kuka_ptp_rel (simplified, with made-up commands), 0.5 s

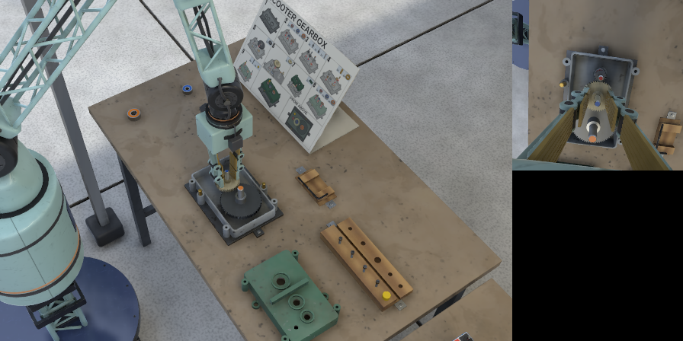R joints 21 36 134 0 11 69, 540 -194 91, -1 0 -100, 100 0 -1, 34. Torso joints 154. Camera 6 -1146 1547, 33 50 -80, 84 -55 0

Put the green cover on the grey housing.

PTP_REL {A1 0.74, A2 -3.11, A3 -0.71, A4 0.11, A5 3.86, A6 0.65}
